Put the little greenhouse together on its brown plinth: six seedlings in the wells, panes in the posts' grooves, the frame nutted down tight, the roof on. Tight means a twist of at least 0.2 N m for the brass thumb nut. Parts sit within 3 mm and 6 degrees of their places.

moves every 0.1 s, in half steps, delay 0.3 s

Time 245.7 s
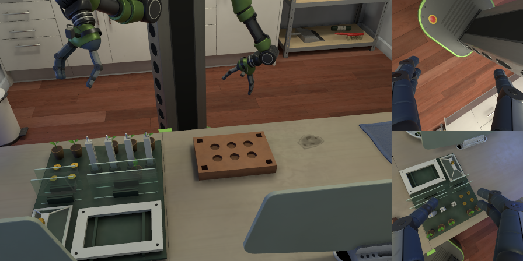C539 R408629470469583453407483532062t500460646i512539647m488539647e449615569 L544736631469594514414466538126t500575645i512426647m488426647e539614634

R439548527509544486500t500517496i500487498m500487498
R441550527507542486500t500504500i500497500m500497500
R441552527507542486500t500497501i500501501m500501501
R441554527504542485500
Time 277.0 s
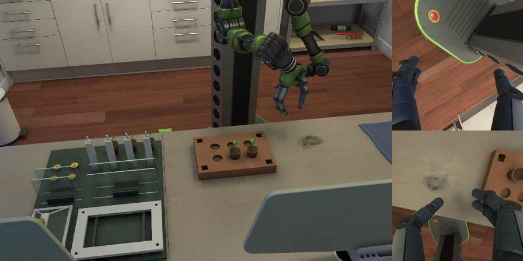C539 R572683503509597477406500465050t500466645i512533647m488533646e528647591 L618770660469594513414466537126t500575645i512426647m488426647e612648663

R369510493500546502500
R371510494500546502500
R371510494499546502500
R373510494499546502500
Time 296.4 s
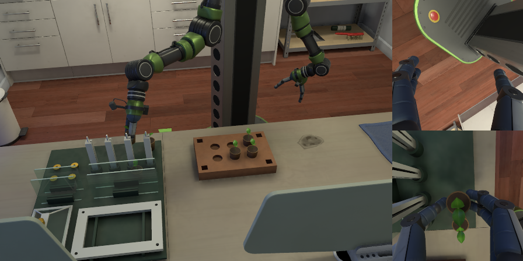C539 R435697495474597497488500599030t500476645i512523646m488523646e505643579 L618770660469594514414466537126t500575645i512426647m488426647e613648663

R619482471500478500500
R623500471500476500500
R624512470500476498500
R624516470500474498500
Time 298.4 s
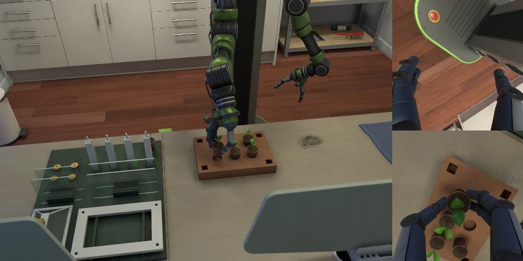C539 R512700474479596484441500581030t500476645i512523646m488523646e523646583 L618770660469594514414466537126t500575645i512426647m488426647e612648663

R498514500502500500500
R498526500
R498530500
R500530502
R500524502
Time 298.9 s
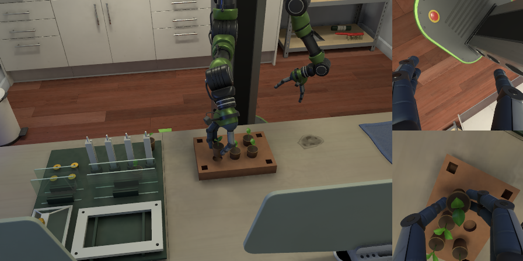C539 R512701474479597485441500581030t500476645i512523646m488523646e523646582 L618770660469594514414466537126t500575645i512426647m488426647e613648663

R500516502
hold
hold
hold
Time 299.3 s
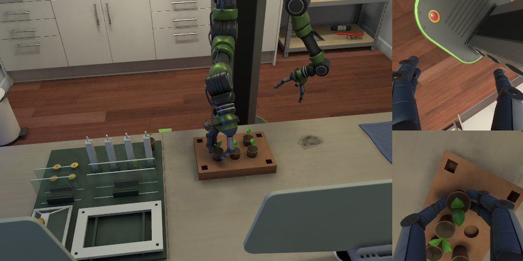C539 R512707474479597485441500581030t500476645i512523646m488523646e523646582 L618770660469594514414466537126t500575645i512426647m488426647e612648663

Rt500506498i500496499m500495499
Rt500502500i500498500m500498500
Rt500499500i500501500m500501500
Rt500498500i500502500m500502500
Rt500497500i500503500m500503500
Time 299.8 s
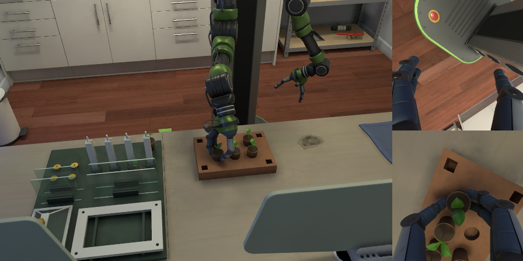C539 R512707474479597485441500581030t500476645i512523646m488523646e523646582 L618770660469594514414466537126t500575645i512426647m488426647e612648663

Rt500496500i500504500m500504500
Rt500492500i500508500m500508500
hold
hold
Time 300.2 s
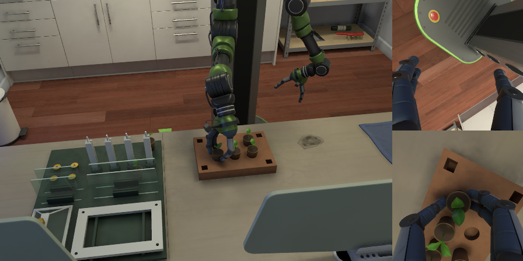C539 R512707474479597485441500581035t500473645i512525647m488526647e523646582 L618770660469594514414466537126t500575645i512426647m488426647e613648663

hold
hold
hold
R499494502
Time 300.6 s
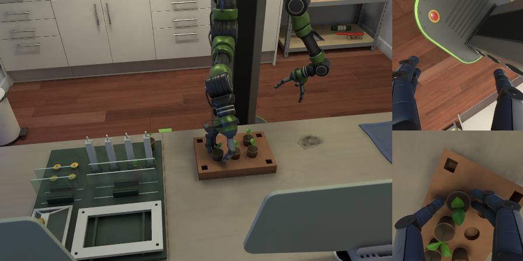C539 R512707474479597485441500581050t500466645i512533647m488533647e523646582 L618770660469594514414466537126t500575645i512426647m488426647e613648663

R499478502
R499458502
R497432503
R489414507
R466408514500504500500
R438418525500506500500
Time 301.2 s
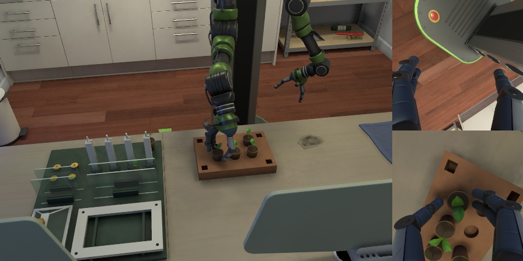C539 R512703474479597485441500581050t500466645i512533647m488533647e523646582 L618770660469594514414466537126t500575645i512426647m488426647e612648663

R412446536500510500500
R395478542500512500500
R387504544500514500500
R383516545500516500500
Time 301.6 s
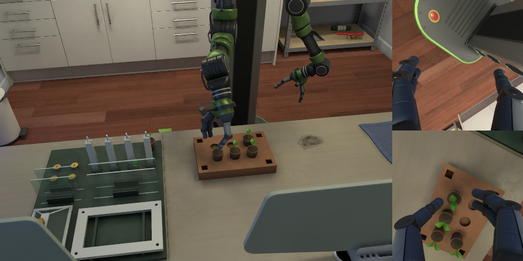C539 R505689476479597485443500582050t500466645i512533647m488533647e521646584 L618770660469594514414466537126t500575645i512426647m488426647e612648663

R383522545500516502500
R383522545500516502500
R384522547500516502500
R386522546500516500500
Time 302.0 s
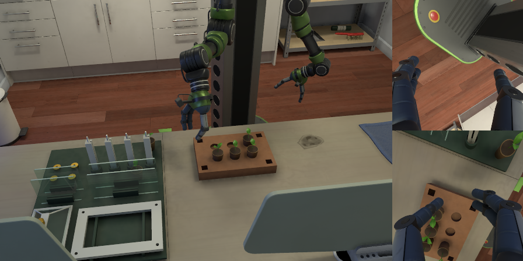C539 R486689484478597487450500586050t500466645i512533647m488533647e519647587 L618770660469594514414466537126t500575645i512426647m488426647e613648663

R393520542500514500500
R402518538500512500500
R417514532500510502500
R435512528
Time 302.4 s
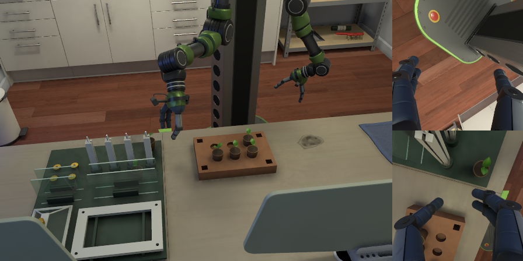C539 R466693491477597489458500591050t500466645i512533647m488533647e515646587 L618770660469594513414466537126t500575645i512426647m488426647e613648663

R461506518
R482502511
hold
hold
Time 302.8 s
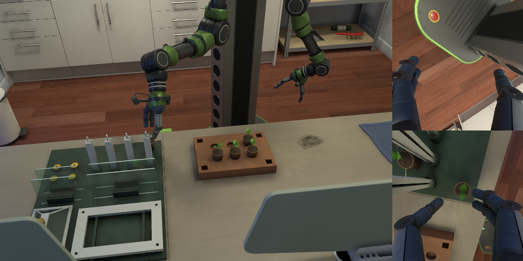C539 R452696496476597490463500593050t500466645i512533647m488533647e512646586 L618770660469594513414466537126t500575645i512426647m488426647e613648663

hold
R500512502
R500528500
R500544502
R500550502
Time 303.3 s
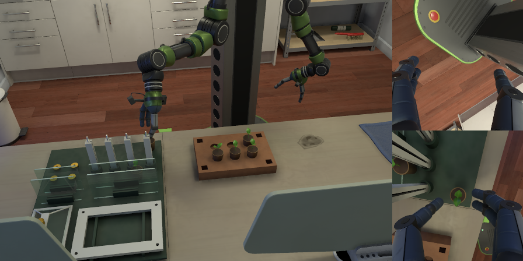C539 R451696497476597491463500593050t500466645i512533647m488533647e512646586 L618770660469594514414466537126t500575645i512426647m488426647e613648663

R500552502
R500550502498502500500
R500542502
R500532502
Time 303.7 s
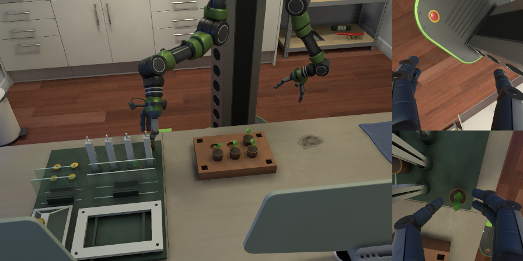C539 R451704497476597491463500593050t500466645i512533647m488533647e512646585 L618770660469594514414466537126t500575645i512426647m488426647e613648663

R500518502
hold
hold
hold
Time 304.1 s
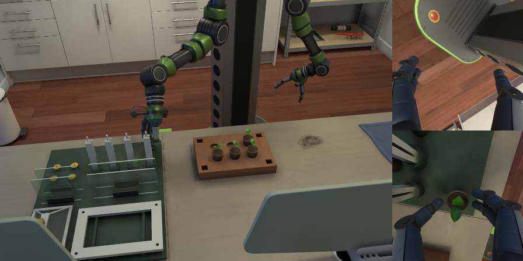C539 R451711497476597490464500593050t500466645i512533647m488533647e511646585 L618770660469594514414466537126t500575645i512426647m488426647e613648663

Rt500504500i500496500m500496500
Rt500511500i500488500m500488500
Rt500511500i500488500m500488500
Ri500493500m500493500
Ri500498499m500497499
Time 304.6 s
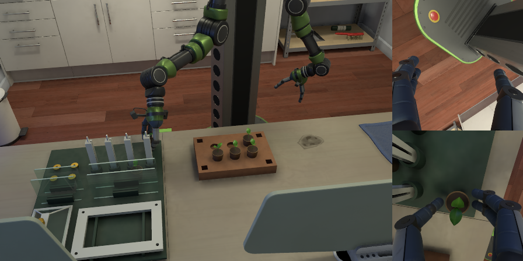C539 R451712497476597490464500593043t500469645i512529647m488530647e511646585 L618770660469594514414466537126t500575645i512426647m488426647e613648663

Rt500505498i500496498m500496498
Rt500508497i500494498m500494498
hold
Ri500493499m500494499
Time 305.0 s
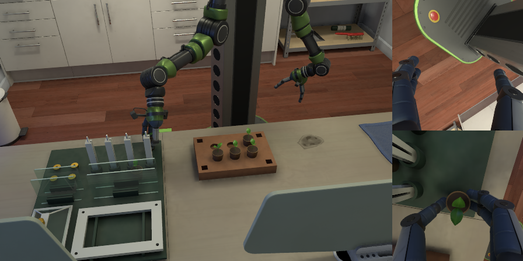C539 R451712497476597490464500593031t500475645i512523646m488523646e511646585 L618770660469594514414466537126t500575645i512426647m488426647e613648663

hold
Rm500493498
Ri500493498
hold
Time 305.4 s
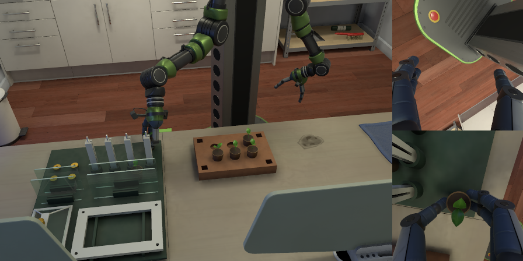C539 R451712497476597490464500593030t500477644i512523647m488523646e511646585 L618770660469594514414466537126t500575645i512426647m488426647e613648663

R504488501
R508470500
R525456500500498500500
R551450498500496500500
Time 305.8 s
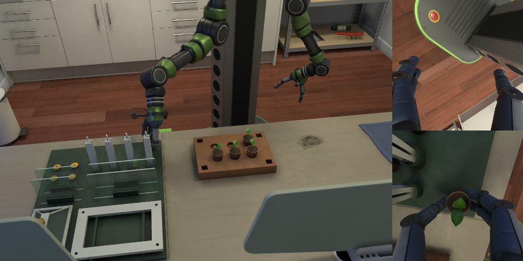C539 R451711497476597490464500593030t500476644i512522646m488523646e512646585 L618770660469594514414466537126t500575645i512426647m488426647e613648663

R582454497500492500500
R605462493500490500500
R620472494500488500500
R626476492500486500500
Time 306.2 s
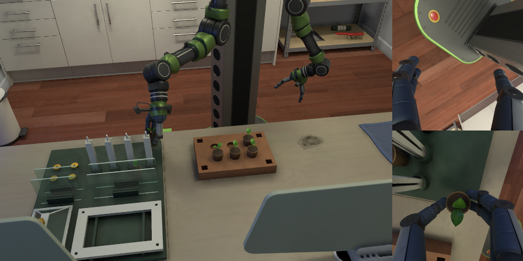C539 R458704496476596490462500592030t500476644i512522646m488523646e515647588 L618770660469594514414466537126t500575645i512426647m488426647e613648663

R626478492500486500500
R626478492500486498500
R626480492500486498500
R626480492500486498500
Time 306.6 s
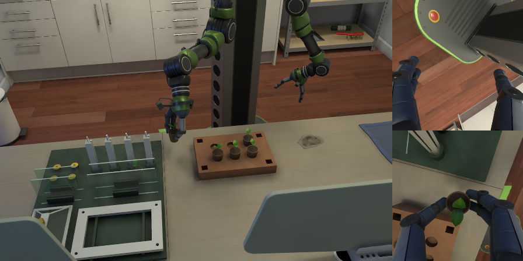C539 R479700494476596488455500589029t500476644i512522646m488523646e521648595 L618770660469594514414466537126t500575645i512426647m488426647e613648663

R628480492500486498500
R628480492500486498500
R622486493500486500500
R614494493500488500500
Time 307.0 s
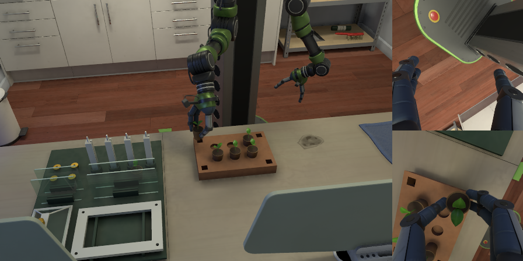C539 R501696493478596486447500585029t500476644i512522646m488523646e524648599 L618770660469594514414466537126t500575645i512426647m488426647e613648663

R594510496500492498500
R565528497
R535532500500498498500
R515522501
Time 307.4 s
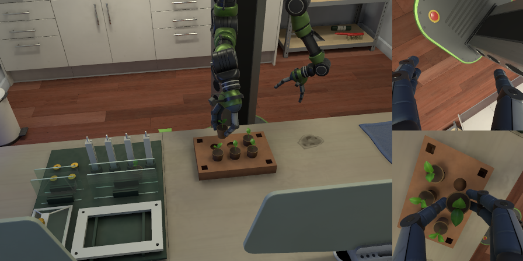C539 R521695491478596485442500581029t500476644i512522646m488523646e525648600 L618770660469594514414466537126t500575645i512426647m488426647e613648663

hold
hold
hold
R500506500
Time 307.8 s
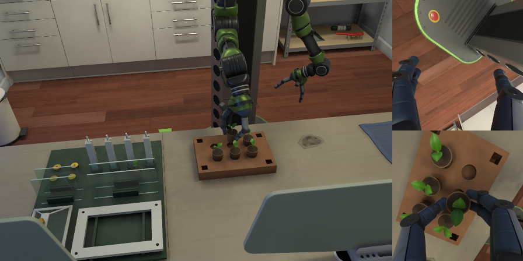C539 R525700491479597485441500581029t500476644i512522646m488523646e525648600 L618770660469594514414466537126t500575645i512426647m488426647e613648663

R500516500
R500526500
R500532500
R500530500
R498526500
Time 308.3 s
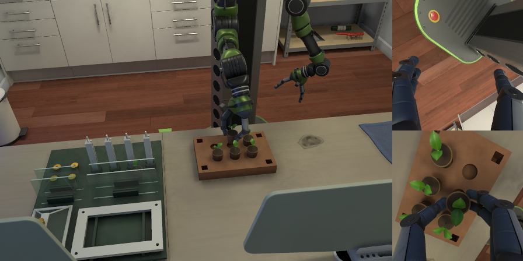C539 R525701491479597485441500581029t500476644i512522646m488523646e525648600 L618770660469594514414466537126t500575645i512426647m488426647e613648663

R499516502
hold
hold
hold
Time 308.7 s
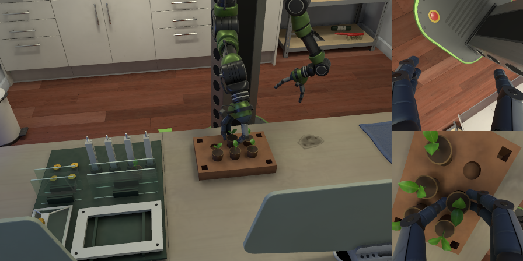C539 R525707490479597485441500581029t500476644i512522646m488523646e525648599 L618770660469594514414466537126t500575645i512426647m488426647e613648663

Rt500505499i500495499m500496499
Rt500502500i500498500m500499500
Rt500499500i500501500m500501500
Rt500498500i500502500m500502500
Rt500497500i500503500m500503500
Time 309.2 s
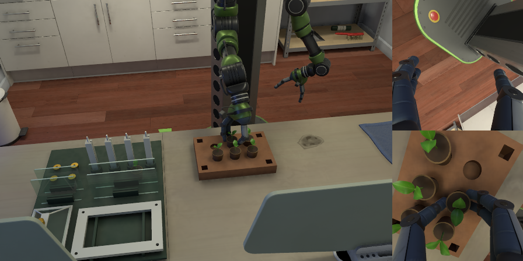C539 R525707491479597485441500581030t500476645i512523647m488523646e525648600 L618770660469594514414466537126t500575645i512426647m488426647e613648663

Rt500496500i500504500m500504500
Rt500492500i500508500m500508500
Rt500494500
hold
hold
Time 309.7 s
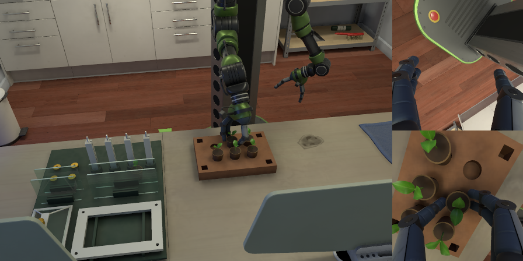C539 R525707491479597485441500581040t500471645i512528647m488528646e525648600 L618770660469594514414466537126t500575645i512426647m488426647e613648663

Rt500499501i500501500
hold
R500496500
R500476500
R498452500
R490424500
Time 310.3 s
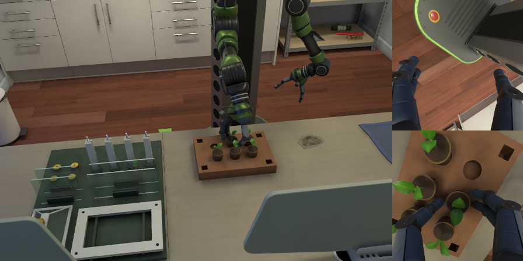C539 R525707491479597485441500581050t500466646i512532647m488533646e525648600 L618770660469594514414466537126t500575645i512426647m488426647e613648663

R475406498500500502500
R447400492498504507500
R419408487492510510500
R397426482491514514500
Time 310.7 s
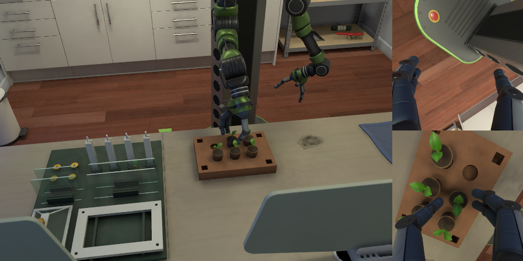C539 R524697490479597484441500581050t500466646i512532647m488533646e525648599 L618770660469594514414466537126t500575645i512426647m488426647e613648663

R382444479490516517500
R373460477488516519500
R369470478489518521500
R367478477489518523500
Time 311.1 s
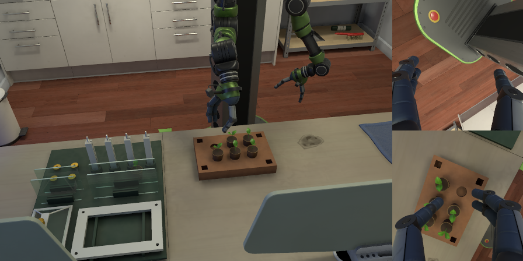C539 R508683487471594482446500584050t500466646i512532647m488533646e524648596 L618770660469594513414466537126t500575645i512426647m488426647e613648663

R367480477489518523500
R367482477489518523500
R367482477488520526500
R367482477490520525500
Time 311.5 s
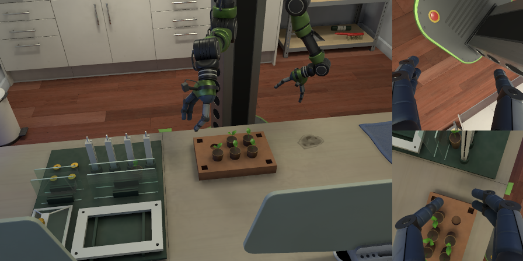C539 R485679483458588479455500589050t500466646i512532647m488533646e522647591 L618770660469594513414466537126t500575645i512426647m488426647e613648663

R367482477490520525500
R366482475492518525500
R366482475492518525500
R368480474492518525500
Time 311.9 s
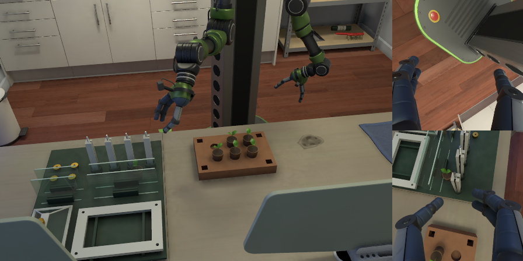C539 R462676478444580480466500594050t500466646i512532647m488533646e518646585 L618770660469594513414466537126t500575645i512426647m488426647e613648663

R368480474492518525500
R368482474493518524500
R369482476495516524500
R375488477495514522500
